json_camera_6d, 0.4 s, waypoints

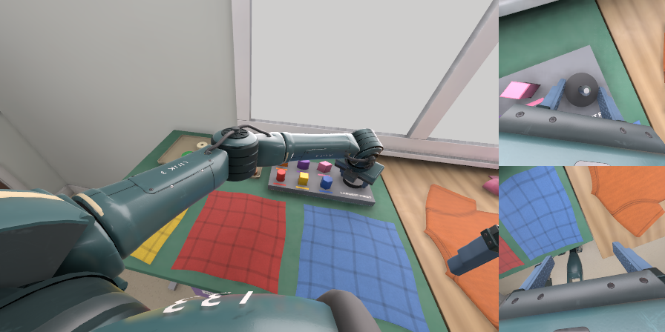R 357 159 251, 0 75 66, 91 27 -31, 110. L 338 40 602, 36 42 83, 68 50 -55, 59. Base. Head 24 41. Camera 1250, 0 -75 -66
{"right": {"position": [0.357, 0.159, 0.251], "rotation": [0.409, -0.602, 0.686, 0.913, 0.270, -0.308], "gripper": 0.110}, "left": {"position": [0.338, 0.040, 0.602], "rotation": [0.641, -0.760, 0.104, 0.676, 0.495, -0.546], "gripper": 0.059}, "base": [0.000, 0.000, 0.000], "head": [0.421, 0.720]}

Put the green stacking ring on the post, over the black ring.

{"right": {"position": [0.357, 0.159, 0.251], "rotation": [0.409, -0.602, 0.686, 0.913, 0.270, -0.308], "gripper": 0.110}, "left": {"position": [0.338, 0.040, 0.601], "rotation": [0.641, -0.760, 0.104, 0.676, 0.495, -0.546], "gripper": 0.070}, "base": [0.000, 0.000, 0.000], "head": [0.421, 0.720]}
